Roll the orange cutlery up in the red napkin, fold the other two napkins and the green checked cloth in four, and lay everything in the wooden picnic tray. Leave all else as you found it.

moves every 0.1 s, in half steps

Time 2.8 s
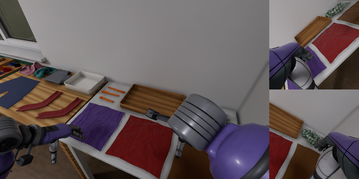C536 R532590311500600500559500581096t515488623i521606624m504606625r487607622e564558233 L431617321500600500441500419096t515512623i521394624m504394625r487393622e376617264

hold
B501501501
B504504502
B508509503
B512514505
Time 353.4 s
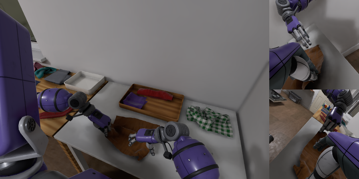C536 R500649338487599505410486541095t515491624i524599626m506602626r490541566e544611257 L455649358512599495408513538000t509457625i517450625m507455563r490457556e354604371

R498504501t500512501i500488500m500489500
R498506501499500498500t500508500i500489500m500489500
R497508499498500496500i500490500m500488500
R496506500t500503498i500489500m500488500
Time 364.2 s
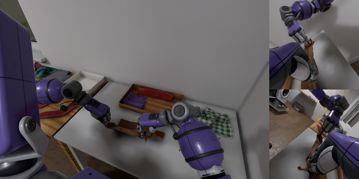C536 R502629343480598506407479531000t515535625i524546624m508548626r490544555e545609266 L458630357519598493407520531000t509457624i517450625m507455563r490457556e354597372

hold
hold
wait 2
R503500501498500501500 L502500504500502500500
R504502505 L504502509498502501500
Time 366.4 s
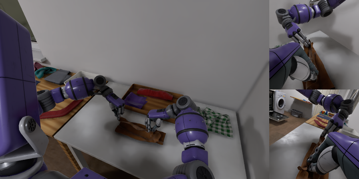C536 R512646360469593480411479540000t515535625i524546624m508548626r490544555e536615293 L470646381505593464411521541000t509457624i517450625m507455563r490457556e383607376

R508526518493500503500 L509526522494502502500
R507526517494498502500 L509526520495502504500
R506522515494498502500 L507522517495500504500
R506516510496498500500 L505516513496500502500
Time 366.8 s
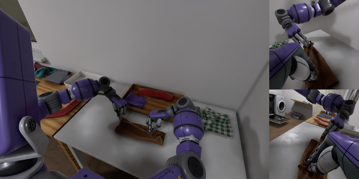C536 R513651364467591475411479541000t515535625i524546624m508548626r490544555e532615300 L472651385503591459411521541000t509457624i517450625m507455563r490457556e391608375

R505512507 L504512509498500501500
R502508504498500501500 L502508506498500501500
hold
hold
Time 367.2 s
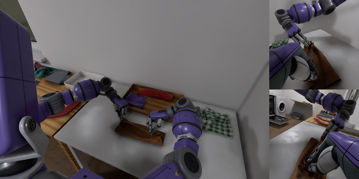C536 R514653365466590474411479541000t515535625i524546624m508548626r490544555e530614302 L472653386502591458411521540000t509457624i517450625m507455563r490457556e394609374

hold
R502500499
hold
hold
R499496498 L497498499
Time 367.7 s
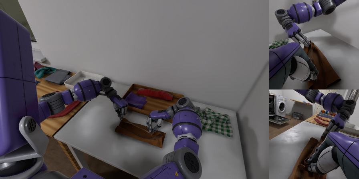C536 R514653365466591474411479541000t515535625i524546624m508548626r490544555e530614302 L472653386502591458411521540000t509457624i517450625m507455563r490457556e394609374

R498494494502500499500 L496494495502500499500
R496488491506500498500 L494488490506500498500
R494482485507502495500e523498467 L493480483507500497500e464488507
R493474479508502494500 L491474478509498496500
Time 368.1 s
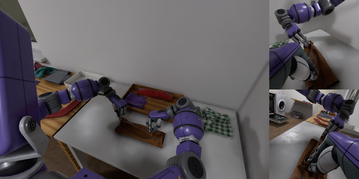C536 R513651363468592477411480541000t515536625i524546624m508548626r490544555e533614297 L471650384504592461411521541000t509457624i517450625m507455563r490457556e389608375

R492470475509502496500 L487470475509498496500
R489468474510502498500 L486470471511498495500
R488468472511502495500 L486468471511496495500
R487472469513504495500 L484470468513496495500
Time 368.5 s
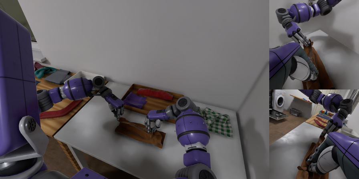C536 R511644358471595485411480540000t515536625i524546624m508548626r490544555e538614288 L469644379507595469411520541000t509457624i517450625m507455563r490457556e378606376

R486476467513504495500 L485476465513498495500
R485484465513502495500 L484484461513498495500
R485490465512502493500 L483490459513498495500
R483494464512502493500 L480496458514498496500e456488494
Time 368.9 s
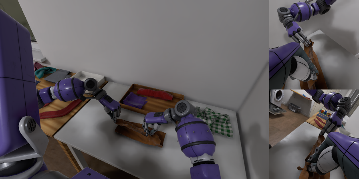C536 R508641352475597493411480541000t515536625i524546624m508548626r490544555e542614276 L466641372511597477411520541000t509457624i517450625m507455563r490457556e369604375

R485496463512502493500 L480498458514496496500e461486495
R485500463510502494500e514486444 L482500458514496496500e463488494
R485502465510504494500 L482502458512498497500
R486506467508502494500 L483506464510500498500
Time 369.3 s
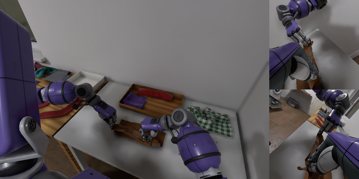C536 R504640344482598503411482541000t515536625i524547624m508548626r490544555e545611264 L461641363515598489410518541000t508456624i517450625m507455563r490457556e361602374

R487512469507500495500 L483510466506500500500
R488516472503500497500 L487514469504500500500
R489518474501500497500 L488518472
R490520476 L489522474501500502500
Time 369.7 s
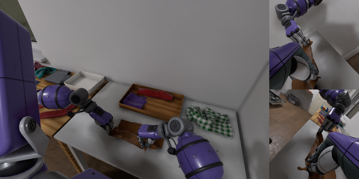C536 R502644338485599507410484541000t515536625i524547624m508548626r490544555e545610257 L458643356515599493410517541000t508456624i517450625m507455563r490457556e357602372

R491522478499500498500 L489522474
R491520478 L489520474501500502500
R493522477499500498500 L487522475
R490522476499500498500 L487522475501500502500
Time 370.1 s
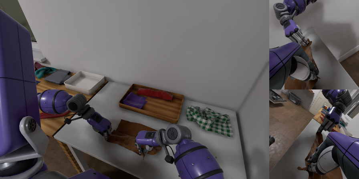C536 R500648333486599506410485541000t515536625i524547624m508548626r490544555e545609252 L456648350514599494410515541000t508456624i517450625m507455563r490457556e355604371

R491520478 L490520476
R492516482 L491518480501500502500
R494514485499500498500 L492514482
R495510489 L495510487e497496499
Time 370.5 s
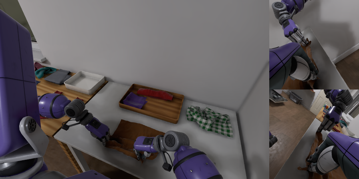C536 R498652330487599506410485541000t515536625i524547624m508548626r490544555e545607248 L454652346513599494410514541000t508456624i517450625m507455563r490457556e354606370

R500506494 L497506493
R501502497
hold
hold
R501498502 L499498503
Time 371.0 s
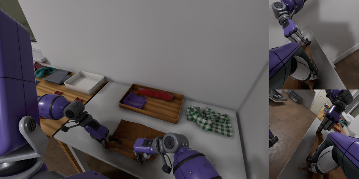C536 R497653328487599506410486541000t515536625i524547625m508548626r490544555e545607247 L454653345513599494410514541000t508456624i517450625m507455563r490457556e354605370

R502494504498500501500 L500494506498500501500
R502490506497500503500 L502490510
R503486507497498503500 L505484511496500500500
R506482510497498503500 L505480513494502500500
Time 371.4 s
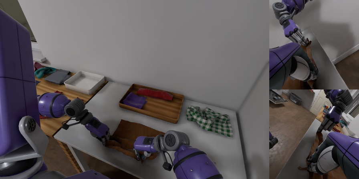C536 R498651329486599504410485541000t515536625i524547625m508548626r490544555e545608249 L454651346513599492410515541000t508456624i517450625m507455563r490457556e354604371

R508478514495500504500 L506476519494502500500
R508480518494500507500 L507476523494502500500
R509482520494498507500 L509480527492500501500
R511486521493498505500 L512484528490500502500
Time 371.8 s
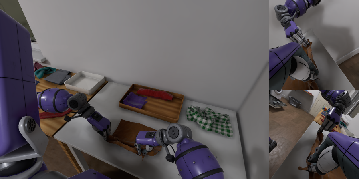C536 R499647333481598501411483541000t515536625i524547625m508548626r490544555e545610254 L456646351512598487410517541000t508456624i517450625m507455563r490457556e356603372

R512490523493498505500 L512488528490502502500
R512494528492498506500 L513492531492502501500
R512498530492498506500 L511498532492502501500
R512500530493498505500 L512502534490502502500
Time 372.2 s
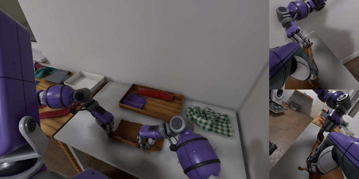C536 R502645338477597495411481541000t515536625i524547625m508548626r490544555e544613262 L459644357511597480411519541000t508456624i517450625m507455563r490457556e360604373

R512504530493498503500 L514504533491502504500
R514506529493498503500 L513506531493500503500
R514508529493498503500 L513508531494500502500
R513512527494498502500 L513512531494502500500
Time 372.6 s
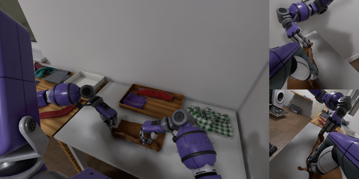C536 R504646344474596489411480541000t515536625i524547625m508548626r490544555e542616271 L462645364509596474411519541000t508456624i517450625m507455563r490457556e365606374

R513512527495500504500 L513514531494502500500e524502505
R512512528495500504500 L513514531494502502500
R511512526496498502500 L513512531496500502500
R513512525496498502500 L512512530496500502500
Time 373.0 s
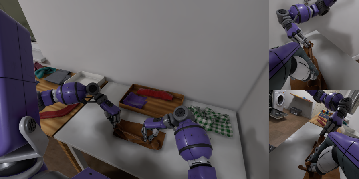C536 R507649350472595485411480541000t515536625i524547624m508548626r490544555e540617278 L465648370508595469411520541000t509453623i518455624m507455563r490457556e371607375

R513510525496500502500 L512512528496500502500
R509510522496500502500e494496526 L513512525496502502500
R509510520 L512512523496502502500
R509510520 L512512523t507503501i499494502m500501502r500500501
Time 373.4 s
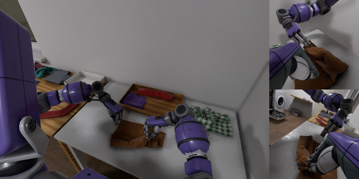C536 R509651355470594483411479541000t515536625i524547624m508548626r490544555e538617285 L467651376506594466411521541000t508453623i518455623m507455563r490457556e377609375

R509510520 L509510522498500501500m500501506r500501504
R509510520 L509510522m500501508r500502506
R508510518 L509512522t508491497i501506497m500501505
R508510518 L511512521498500501500t508496499i500501499m500500498r500500499
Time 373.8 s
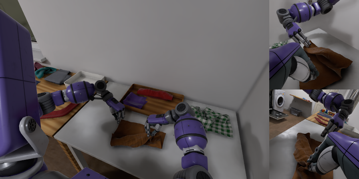C536 R511653359470594483411479541000t515536625i524547624m508548626r490544555e536617289 L469653381506593465411521541000t508454623i518454624m507456570r490459562e383610375

R508510518 L510510520t506499500i500498501m500500497r500499498
R507508517 L507508517t506499500m500500499
R505506513 L505506513t506499500i501499501
R506504508 L504504509t505503501i500495502r500500501
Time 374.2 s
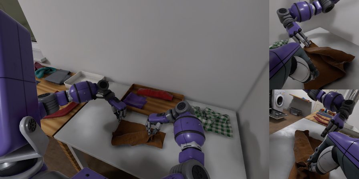C536 R513655363470594483411479541000t515536625i524547624m508548626r490544555e534617293 L471655384505593464411521541000t508454623i518454624m507456568r490458560e387610375

R504502505 L503504507t505504501i500494502m500500503r500501503
Li500494502m500500504r500501504
Lm500500504r500501504
Lt505501500i501497501
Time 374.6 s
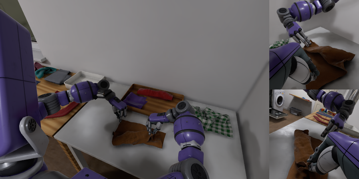C536 R513655363470594483411479541000t515536625i524547624m508548626r490544555e534617294 L471655385505593464411521541000t509456623i519451625m507457572r490459564e388610375

Lt504498500i501500500r500500501
L500500500498500501500t503497499m500500498r500500499
Lt502504502i501495502m500500503
Lt499522504i501475504m499499520
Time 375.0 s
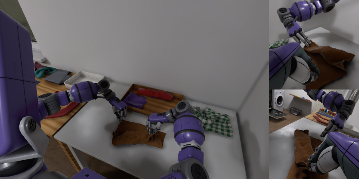C536 R513655363470594483411479541000t515536625i524547624m508548626r490544555e534617294 L471655385505593463411521541000t511459624i520447626m507457574r490460564e389610375

Lt501534504i503458502m498479544r500500501
Lt503543500i505451497m499448546r500500502
Lt503537496m501440529r500500502
Li502483496
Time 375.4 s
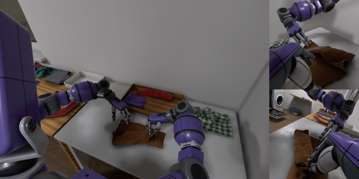C536 R513655363470594483411479541000t515536625i524547624m508548626r490544555e534617294 L471655385505593463411521541091t513506625i525397625m506403626r490460566e389610375

Lt501511497i500494498m501483500
hold
Lt501501500
Lt501493502i499503501m500503500
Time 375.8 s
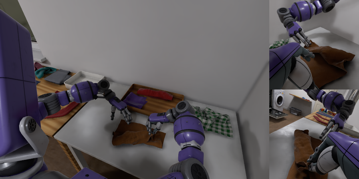C536 R513655363470594483411479541000t515536625i524547624m508548626r490544555e534617294 L471655385505593463411521541096t514513623i525394624m506394625r490460566e389610375

R499498498 L499496498503500501500t501488502i499508501m500509500
R498494496502500499500 L497492497t501487501i499511501m500512500
R496488491504500498500 L494484496504500500500t500490500i500512500m500512500
R494482485504500498500 L492478492506498500500i500511500m500512500e474482506
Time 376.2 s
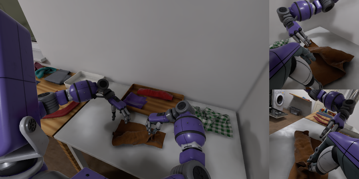C536 R512654362471595485411479541000t515536625i524547624m508548626r490544555e535617292 L471653384505594466411519541074t515497627i524408625m506408625r490460566e387609375

R491474480506502498500 L489470489508498499500i500512500m500512500
R490470476506502498500 L486464486511498500500t500497498i500512500m500512500
R489470474506502498500 L484462487512498502500t500492500i500512500m500512500
R489468474507502497500 L484462487512498502500t500489500i500511500m500511500
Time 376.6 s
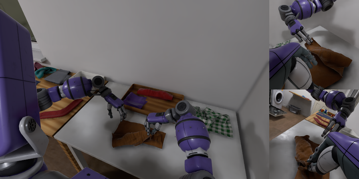C536 R510647357473596489411480541000t515536625i524547624m508548626r490544555e538616285 L467646382505596474410516541053t515491625i524423626m506424625r490460566e379604376

R488474472507502497500 L483468481511498500500t500489500i500505500m500505500
R488480470509502496500 L482470477513498499500t500490500i500504500m500503500
R486488467509502496500e516490454 L479478472511500500500t501500500
R485494465508502494500e516488450 L480484467511500500500t501496499i500505499m500504499r500500499
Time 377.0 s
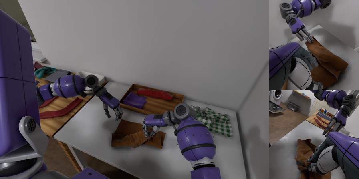C536 R508643351477597496411480541000t515536625i524547624m508548626r490544555e542615275 L463640377505598483410512541039t515483625i524429626m506429625r490460566e371600376

R485500463508502494500 L478490464513498499500t500496500i500501500m500501500r500500501
R484502461510502494500 L476494463513498499500t500496500i500501500m500501500r500501500
R484504461510502494500 L477494462513500499500t500492499i500503499m500503499r500500498e465484493
R485506463508502494500 L480496463511500500500t500499500i500499500m500499500r499500500e472482495
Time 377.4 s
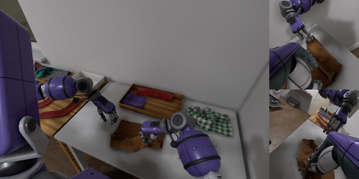C536 R504644343482598504411482541000t515536625i524547624m508548626r490544555e544613264 L458638369506600493409509542029t515476624i524432625m506432625r490460565e363598375

R486510467507500495500 L482498467509500501500t499500500r500500501
R488514470503500497500 L482502468507500501500
R488518472501500497500 L486504471505500502500
R492522475500500496500 L491506473502500504500
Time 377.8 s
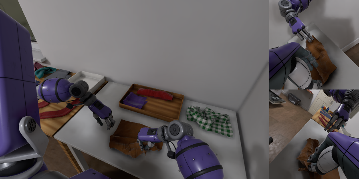C536 R502647336485599506410484541000t515536625i524547624m508548626r490544555e545610256 L455639363505600498409506542033t515477624i524429625m506429625r490460566e358596374

R493526477 L492508475502500504500
R491526478498500496500 L492508475502500504500
R490526476 L492508475
R491526478498500496500 L492508475501500502500
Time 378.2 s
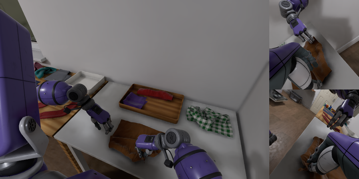C536 R500653331488599506410487541000t515536625i524547624m508548626r490544555e545609251 L453641357503600499409504542033t515477624i524429625m506429625r490460566e357596374

R493524479 L492510475502500504500
R491522480499500498500 L493508477
R492520482499500498500 L494506481501500502500
R494516485498500496500 L493506483
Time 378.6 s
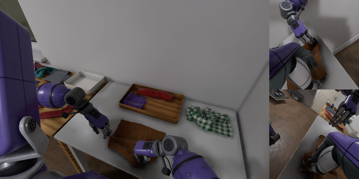C536 R498658327490599505410489541000t515536625i524547624m508548626r490544555e545608247 L451642353501600500409501542033t515477624i524429625m506429625r490460566e357597373

R496512491 L495506489501500502500
R498508494
L499500498
hold
R500500500 L500500500
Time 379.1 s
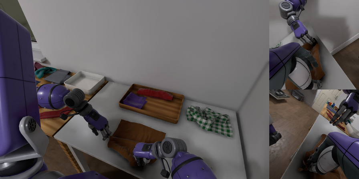C536 R498659326491599505410490541000t515536625i524547624m508548626r490544555e545608246 L451643352501600500409501542033t515477624i524429625m506429625r490460566e356597373

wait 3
Rt502520493i497495498m498493496r500499501
Rt501507497i499505501m499504499r500498504
Rt500494499i501517502m499516500r500498506
Rt500488499i501521501m499519500r500497507
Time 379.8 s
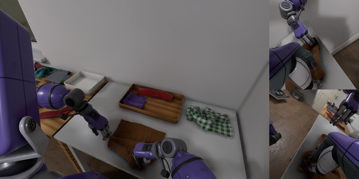C536 R498659326491599505410490541007t515535624i524556627m507558625r490541560e545608246 L451643352501600500409501542033t515477624i524429625m506429625r490460566e356597373

Rt500486500i500518499m499517500r500498507
Rt500492500i499509499m499508500
hold
Rr500501501
hold
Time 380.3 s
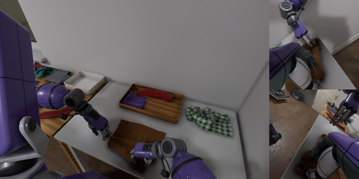C536 R498659326491599505410490541031t515524624i523569625m506570626r490540566e545608246 L451643352501600500409501542033t515477624i524429625m506429625r490460566e356597373

hold
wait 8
R500496500 L501500502t500498500i500501500m500501500
R501492502 L503500503t501493499i500503499m500503499r500500499
R503484503499500498500 L505500507t500498500i500501500m500501500r500499500
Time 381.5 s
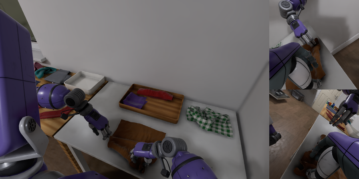C536 R498658326491599504410490541031t515524624i523569625m506570626r490540566e545608247 L451643352501600500409501541027t515473624i524431625m506431625r490460566e357597373

R503476503497500497500 L506500510t501494499i500503500m500503500r500500499
R504468505 L511500515t500503501i500499501m500500501r500500501
R505462507498500496500 L512500519e515494505
R507462512 L516500522i500499500
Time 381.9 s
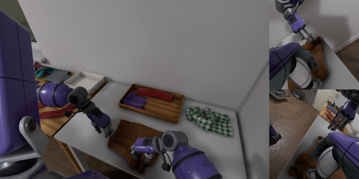C536 R499651328494600503409493541031t515524624i523569625m506570626r490540566e545606248 L454643356501600500409501542029t515475625i524431626m506431625r490460566e359597374

R512468519498500496500 L517502525
R518474527498500496500 L521502530
R524482536498500496500 L525502533
R532490545 L526502537
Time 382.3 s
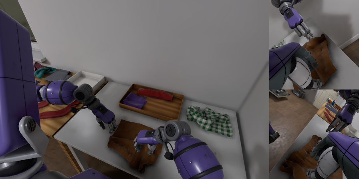C536 R503646334496600502409495542031t515524624i523569625m506570626r490540566e545608254 L458643362501600500409501542030t515476625i524431625m506431625r490460567e363597375

R537496552499500498500 L530504540
R538500554498500496500e496510554 L530504541500500500500
R538500555 L530504541
R538500554 L530504541e533498506
